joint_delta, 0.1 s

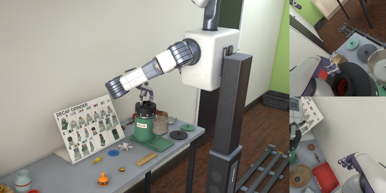R joints 5 53 2 126 62 -79 0, 450 -300 396, 0 0 -100, 87 50 0, 96, tips 15 -12 123, 21 106 124, 4 106 125, -13 107 122, -28 104 102. L joints 54 26 -78 93 81 -57 -42, 450 -27 255, 1 0 -100, 15 99 0, 53, tips 15 -12 124, 23 -80 125, 6 -80 125, -10 -43 56, -22 -41 51. Torso joints 921. Base. Camera -642 1353 961, 58 -73 -36, -77 -63 3

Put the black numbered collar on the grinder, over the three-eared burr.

R500500500498501501498500t500500500i500500500r500500500 L540418492358652335150485t500485499i499508499m500507499r500501500l501501501 B500500500
